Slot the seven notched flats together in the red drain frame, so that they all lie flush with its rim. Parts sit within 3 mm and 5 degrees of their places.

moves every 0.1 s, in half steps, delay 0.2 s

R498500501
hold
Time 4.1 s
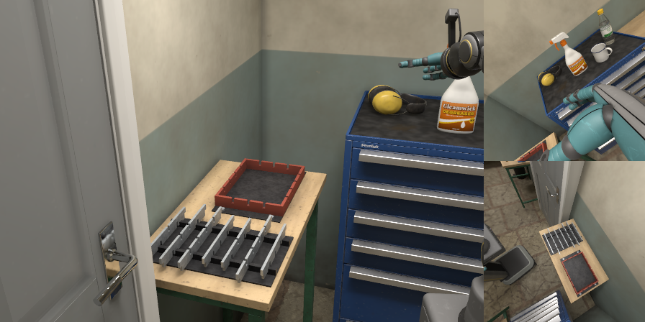C526 R587579516433531568574537556080t513490603i520589604m505590605e609572392

Ri501500500
Rm501500500
Ri502500500m502500500
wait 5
R497500502
R492504502497496499500
R483512503496492500500
R471522503493486500500
R459532501490478499500
R445540497486470499500
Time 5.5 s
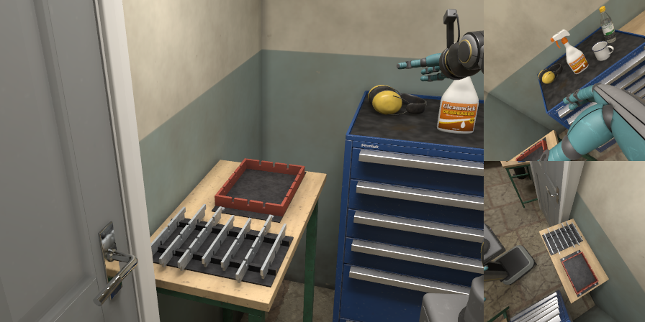C526 R585580516431532565572538558080t513490603i520589604m505590605e610572393

R431550494483464498500
R418560490481456499500
R404568482480450498500
R390576474478444499500
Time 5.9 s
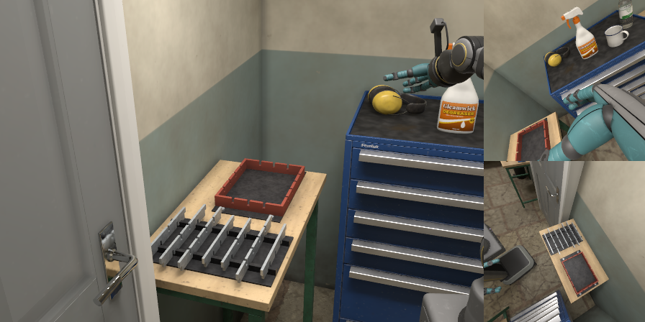C526 R575588514421538548561543567080t513490603i520589604m505590605e615570397

R380580461480438498500
R370582448480432498500
R367586434482426497500
R362588418482422497500
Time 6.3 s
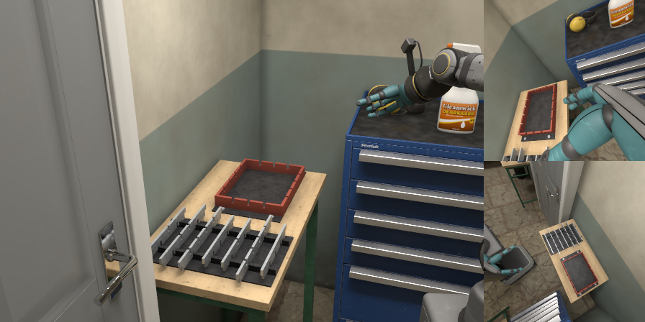C526 R556601508411542515537551578080t513490603i520589604m505590605e619568406

R362586402486420499500e486490571
R364584389488418500500e476492570
R370582376494418501500e465494564
R379578367498420504500e453496555
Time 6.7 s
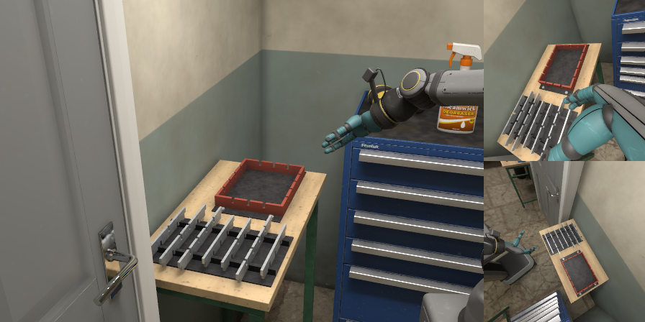C526 R534615492414543472502558582080t513490603i520589604m505590605e617566418

R390574358501422506500e443498542
R400570352505424509500e436500530
R413564350510426510500
R424558352514430513500
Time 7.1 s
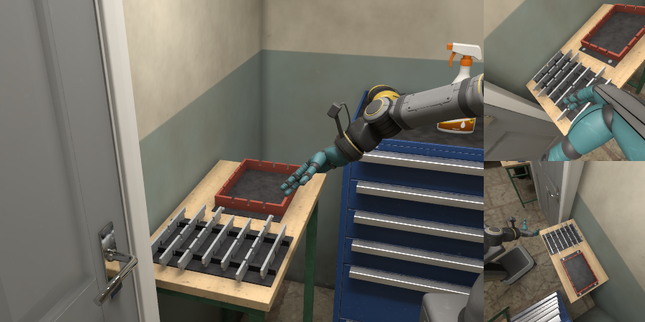C526 R516628468434542437465558574080t513490603i520589604m505590605e609566426

R435552355518434515500
R445546358522438517500e436506477
R454540365524442521500e442508464
R461532370527444523500e447508452
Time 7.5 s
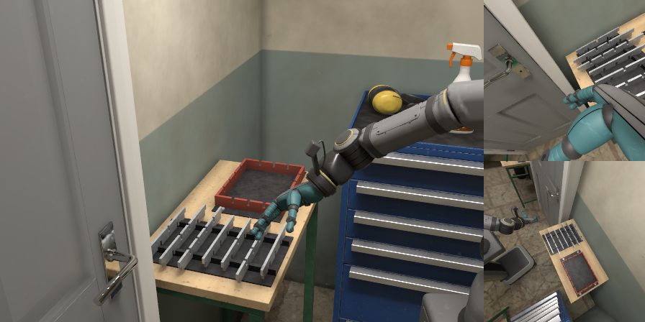C526 R506637444459544421436548560080t513490603i520589604m505590605e598566425

R467526376531448526500e456510444
R474518388530452529500e467510443
R480512398530458529500e479510443
R484508408529462530500e487510445
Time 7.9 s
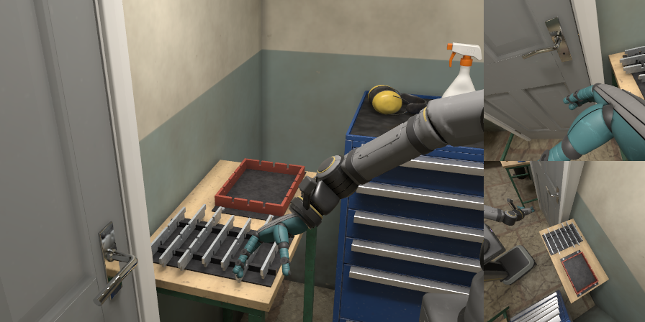C526 R501642423476553419415529544080t513490603i520589604m505590605e590568417

R489502416526466529500e493510448
R490498427524470525500e498510453
R493496437521474525500e501508458
R495494447518480522500e502506464
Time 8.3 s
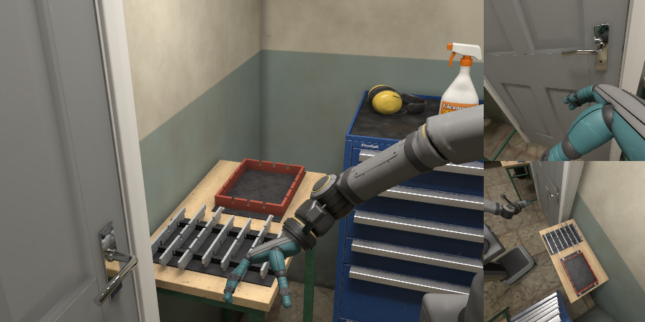C526 R499643409483563424404509528080t513490603i520589604m505590605e589569409

R496494458515484517500e504506470
R497494471510488513500e504504479
R498496480507492508500e502504487
R498498492503496505500
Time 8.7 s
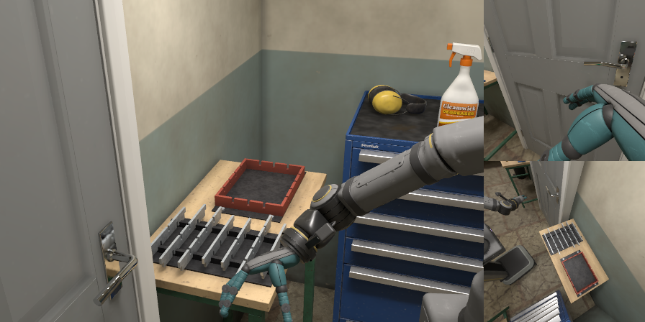C526 R498643402484568428402496518080t513490603i520589604m505590605e589570403

hold
R500500500
hold
hold
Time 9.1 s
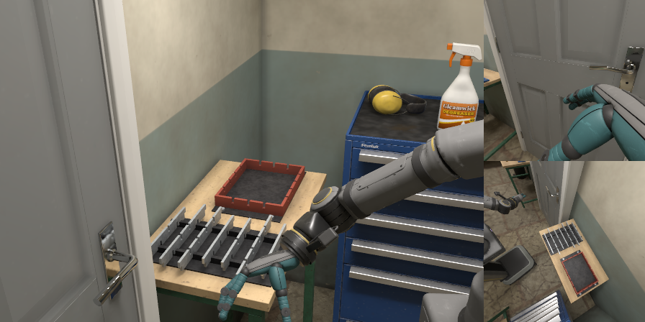C526 R498642400484568429402494516080t513490603i520589604m505590605e590570402

hold
B500498499
B502490495
B504478489
B506466483
B507456478
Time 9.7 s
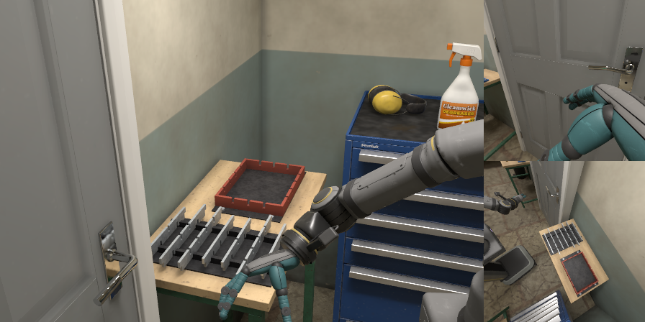C526 R498642404483568429402494517080t513490603i520589604m505590605e589570408

B508448473
B509442470
B509438468
B509436467
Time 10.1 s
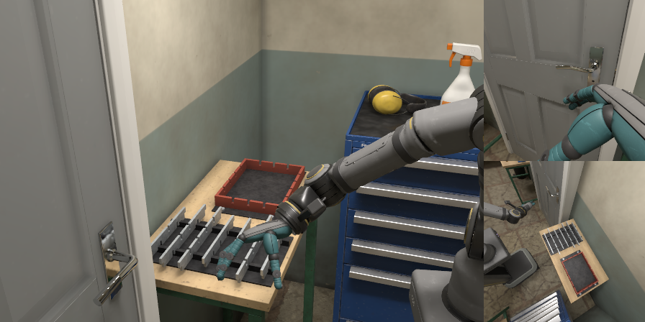C526 R496642433478568430403494524080t513490603i520589604m505590605e587570432

B510437468
B509440470
B508446473
B507455477
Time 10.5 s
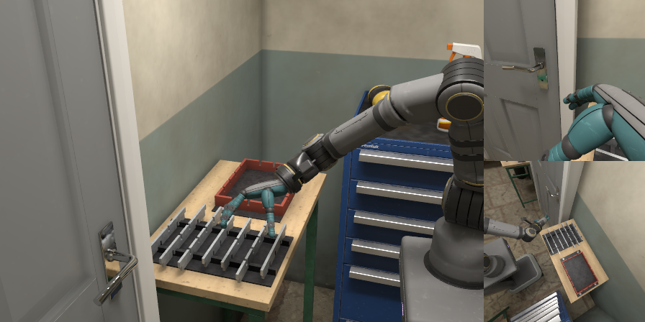C526 R496642473471568433406494534080t513490603i520589604m505590605e587570463

B506465482
B504476487
B502488494
hold
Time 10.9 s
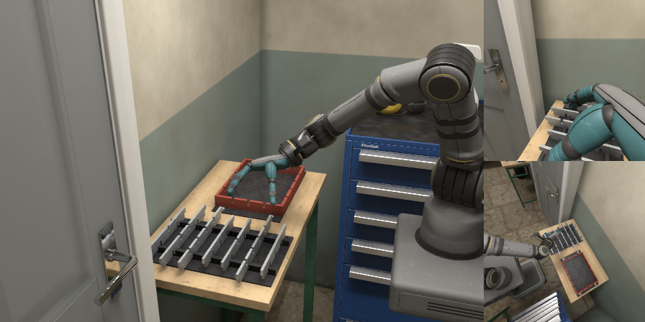C526 R499642500467568434408494540080t513490603i520589604m505590605e589570481

hold
hold
hold
hold
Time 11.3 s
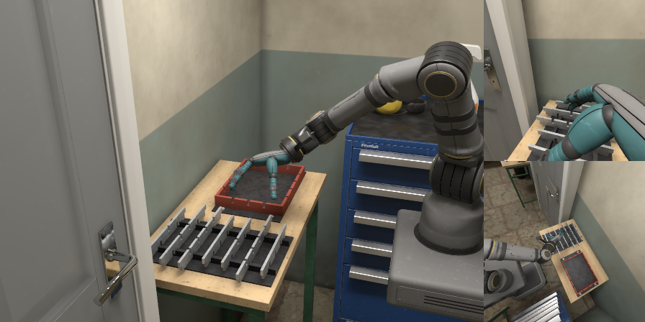C526 R500642502467568435409494540080t513490603i520589604m505590605e589570482

R499506501
R499520501e499518499
R500538503e499536499
R500554503e496552499
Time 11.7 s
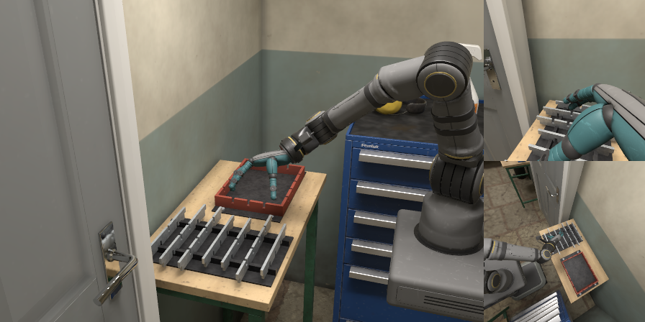C526 R499643502467568435409494540080t513490603i520589604m505590605e588571481

R500560503e494558497
R499562501e494558497
R500558500e497556500
R500554500e500554500
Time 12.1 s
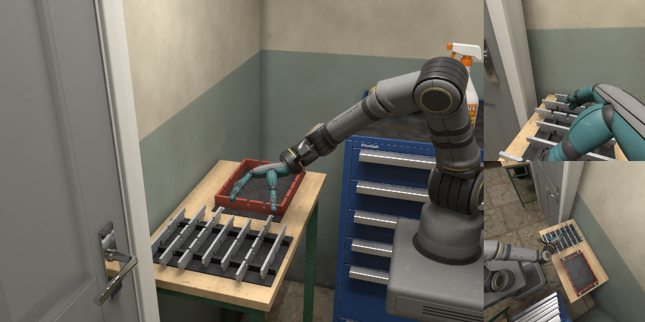C526 R499653502467568435409494540080t513490603i520589604m505590605e587580481

R501550501e504552501
R500540503e513548504
hold
hold
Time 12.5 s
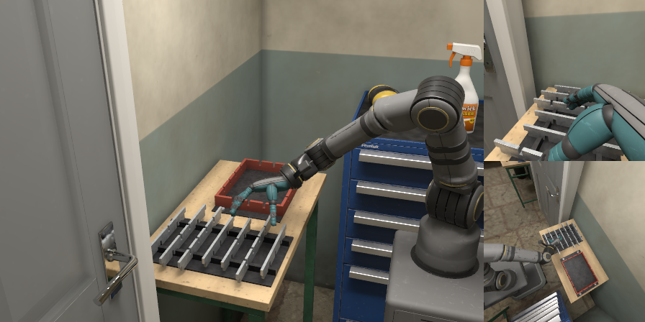C526 R500661502467568435409494540080t513490603i520589604m505590605e588588481

hold
hold
R500502500i500499501
Rt500506501i500491501m500494500
R501504501t500511501i500486501m500488500
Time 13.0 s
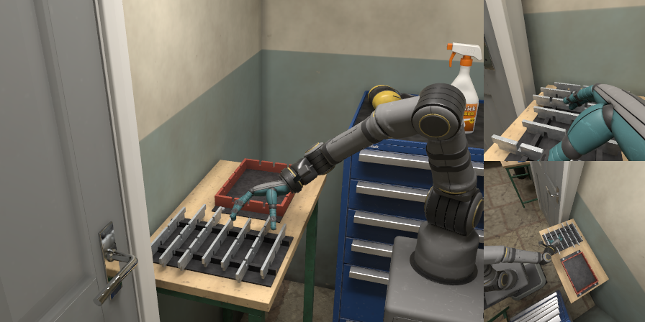C526 R500662502467568435409494540080t513490603i520589604m505590605e589590482

R501506501t500511501m500488500
R503510503t500512500i500490499m500488500
R503512503t500512500i500489500m500488500
R503512503t500512500i500488500m500488500
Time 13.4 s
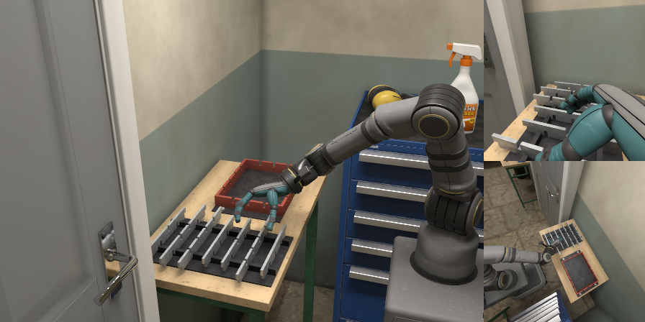C526 R500663502467568435409494540061t513502605i520574605m505577605e588591481

R503512503t500512500i500488500m500488500
R503512503t500511500i500488500m500488500
R503512503t500510500i500495500m500488500
R501512501t500509500i500495500m500495500
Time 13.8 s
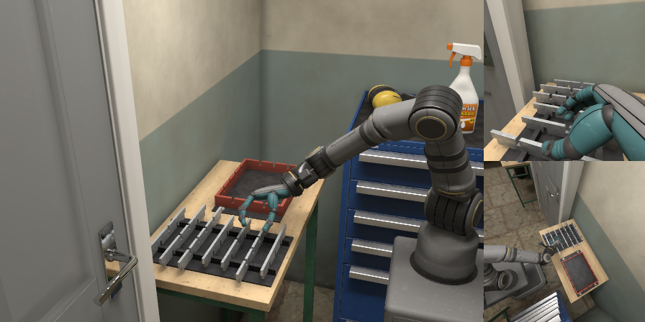C526 R500665502467568435409494540033t513516605i520560605m505562605e587591481

R501512501t500503500i500496500m500495500
R501512501t500504500
R501512501t501507498i500496499m500495498
R501512501t500502500i500499500m500499500
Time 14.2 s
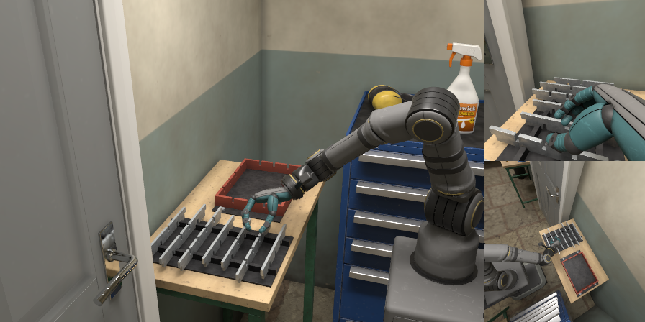C526 R501667502467568435409494540019t513522605i520554605m505555606e585592480

R501512501t500501500
R500512500
R499510501
hold
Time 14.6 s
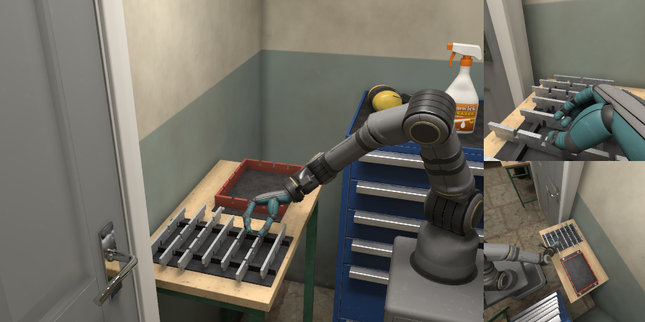C526 R501669502467568435409494540015t513525604i520553605m505553605e584593480

R500504503
hold
hold
hold
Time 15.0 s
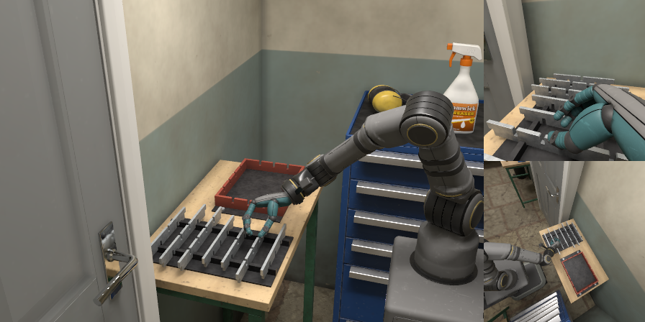C526 R501670502467568435409494540015t513525604i520553605m505553605e583593480

hold
hold
hold
R500498503
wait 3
R499514501499502501500
R497530500
R499544499
R500546500t500503500i500497500m500497500
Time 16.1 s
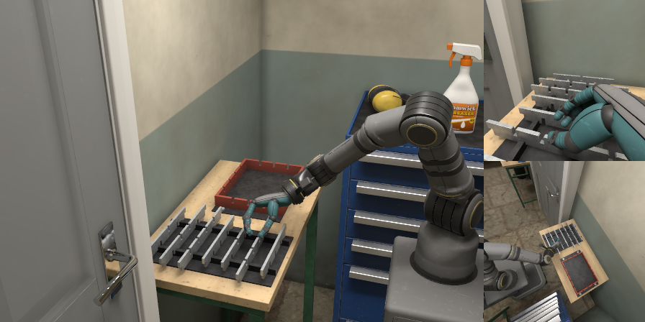C526 R501671502466568435409494540015t513525604i520553605m505553605e581594479

R501538501t500505500i500494500m500495500
R500526503m500494500
Rt500505500i500494500m500494500
Rt500505500i500494500m500494500
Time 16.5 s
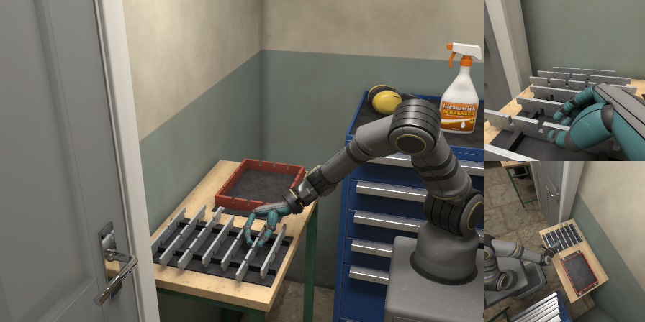C526 R501678502466568435409494541009t513528605i520550606m505550606e576598478

Rt499500500i500494500m500494500
Rt501515494i498493496m499493496
Rt504530484i496486492m499487491
Rt506540473i495482488m498482486
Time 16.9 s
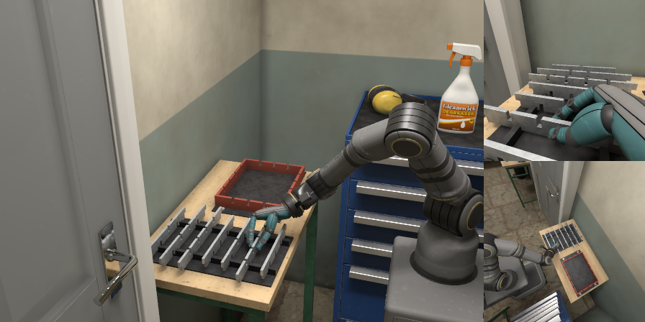C526 R500679502466568435409493541003t513529605i521545606m505545607e575598478

Rt506538474
Rt506537476i496479489
Rt505536477
R500496500m498481487
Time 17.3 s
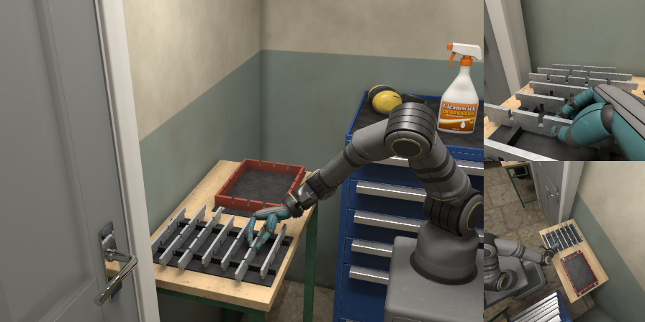C526 R501679502466568435409494541000t514534603i520546605m505545605e575598478

R500478500499500499500
R501458504e532478505
R505430526e548468518
R512414552500500500500e549466530
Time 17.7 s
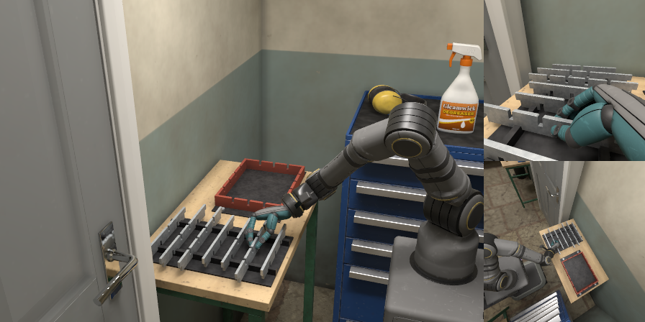C526 R500678502466568435409494541000t513533603i519546605m505545605e577597478

R522428588e521480538
R528454618e480502542
R532480636e447522549
R534492643e433534557
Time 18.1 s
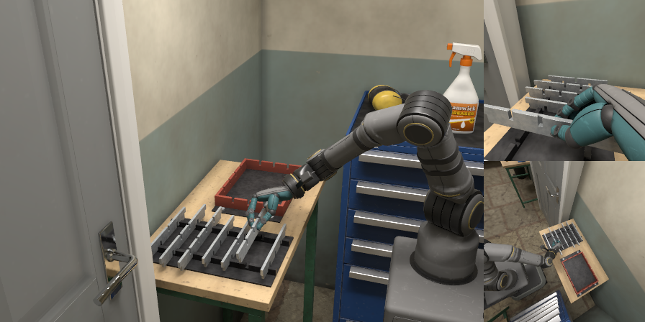C526 R503666511466568435409494541000t513533603i519546605m505545605e581593483

R537498643e431540570
R537500643e435544580
R537502643e442548590
R537500643e454552598
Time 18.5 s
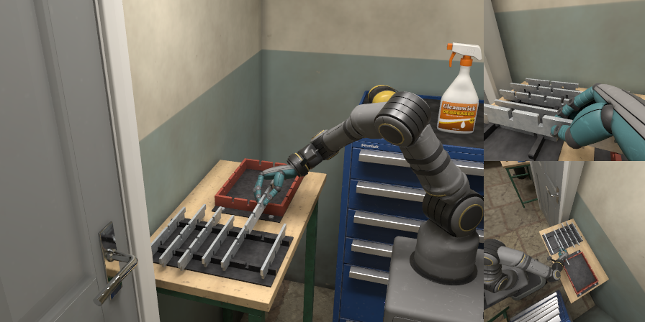C526 R508665534466568435409494541000t513533603i519546605m505545605e570599493

R537502643e465554604
R535504642e477558611
R535510639e489562612
R532518628e499564607
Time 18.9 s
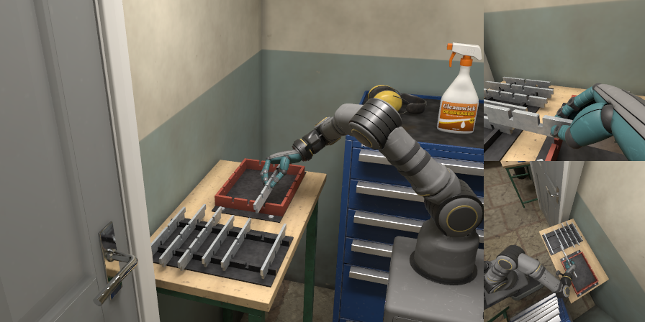C526 R513665557467568434409494541000t513533603i519546605m505545605e563608510

R526526598
R518530567
R509522535
hold
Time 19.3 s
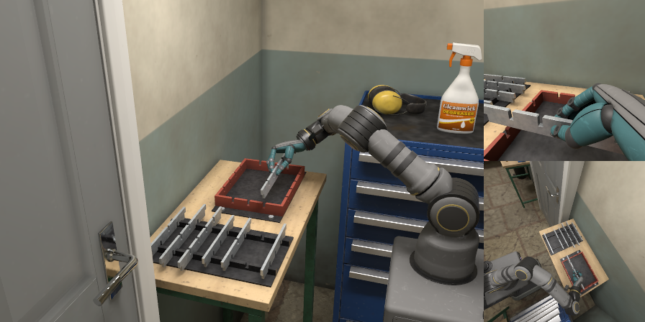C526 R518668576467568434409495540000t513533603i519546605m505545605e563617525

hold
hold
hold
R500500497503500506500
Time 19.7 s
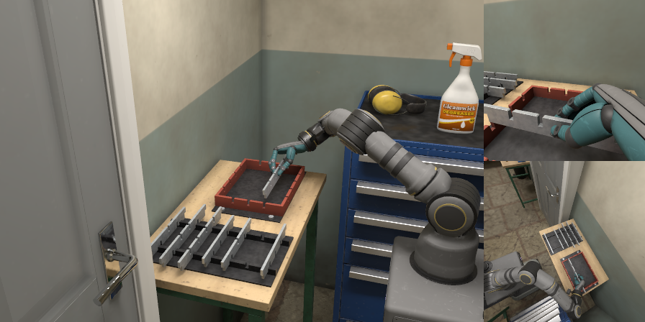C526 R519671580466568434409494541000t513533603i519546605m505545605e563619527

R500504497503500511500
R500506494504498516500
R499508496503498517500t504535477i495478488
R500512497
R500516497
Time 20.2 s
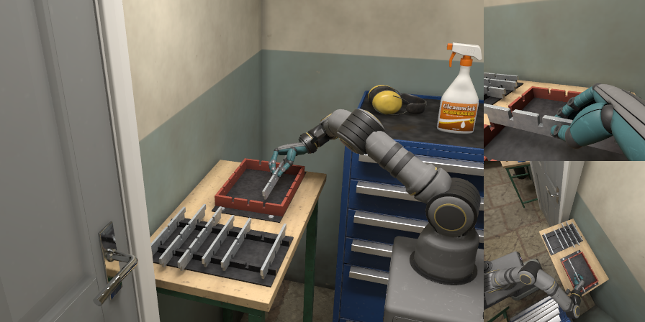C526 R518671579463567435409488540000t513533603i519546605m505545605e563619527

R500520500
R500520500
hold
hold
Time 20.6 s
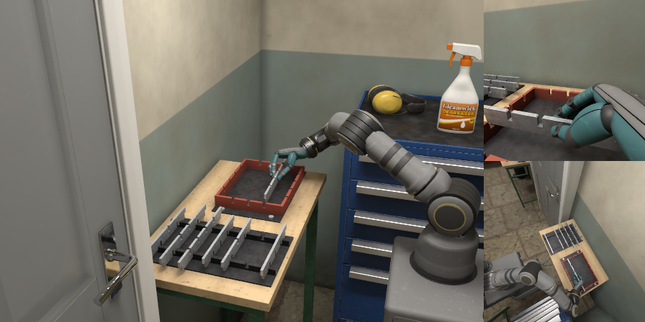C526 R518674579460565435410485540000t513533604i520545605m505545605e563620528

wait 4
R501498499
hold
hold
hold
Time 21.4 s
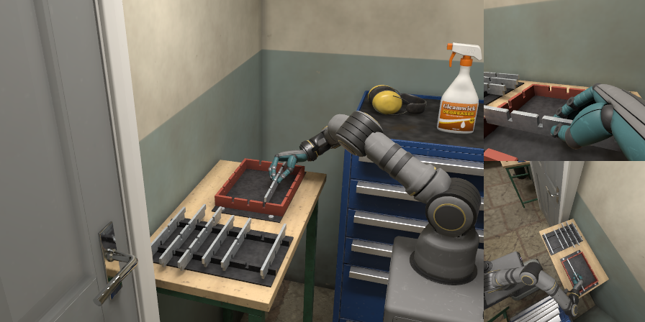C526 R518676578460565436410485540000t513533604i520545605m505545605e563621529

hold
R500498500500502497500
R500498500499504496500
R500498500499506496500
R500498500500506494500
hold
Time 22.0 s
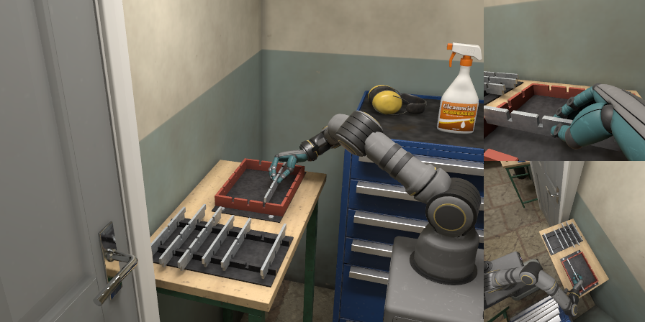C526 R518676578460566436410486542000t513533604i520545605m505545605e563620528

R500500500500502497500
R500506500
R501510501
R501512501
